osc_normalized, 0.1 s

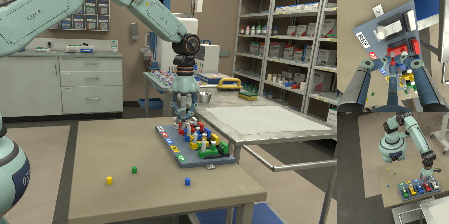R 575 144 82, 2 -1 -100, 63 -78 2, 8, tips 0 -12 146, 11 6 146, -11 7 146. Base. Camera 262 -757 374, 26 92 -28, 96 -26 4

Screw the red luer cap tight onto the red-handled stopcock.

[0.000, 0.000, 0.000, -0.002, 0.005, -0.352, 1.00, 0.000, 0.000, 0.000, 0.000, 0.000, 0.000, 0.000, 0.000, 0.000, 0.000, 0.000, 0.000]
